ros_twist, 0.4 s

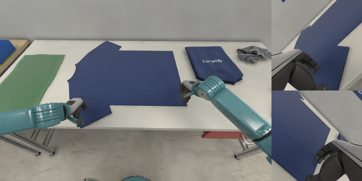R 525 -248 848, 0 0 -100, 100 -2 0, 45, tips 15 17 124, 21 77 125, 4 76 125. L 418 250 849, 0 0 -100, -100 2 0, 43, tips 15 -18 124, 21 -76 125, 4 -77 125. Base. Head 0 52. Camera 131 0 1394, 62 0 -78, 0 -100 0

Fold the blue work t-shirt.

right_twist: {linear: {x: 0.000, y: 0.001, z: -0.006}, angular: {x: 0.00, y: 0.00, z: 0.00}}
right_gripper: {position: 0.044}
right_thumb: {thumb_x: 0.000, thumb_y: 0.000, thumb_z: 0.000}
right_index: {index_x: 0.000, index_y: 0.000, index_z: 0.000}
right_middle: {middle_x: 0.000, middle_y: 0.000, middle_z: 0.000}
left_twist: {linear: {x: 0.001, y: 0.000, z: -0.005}, angular: {x: 0.00, y: 0.00, z: 0.00}}
left_gripper: {position: 0.044}
left_thumb: {thumb_x: 0.000, thumb_y: 0.000, thumb_z: 0.000}
left_index: {index_x: 0.000, index_y: 0.000, index_z: 0.000}
left_middle: {middle_x: 0.000, middle_y: 0.000, middle_z: 0.000}
cmd_vel: {linear: {x: 0.000, y: 0.000}, angular: {z: 0.000}}
head: {pan: 0.00, tilt: 0.00}
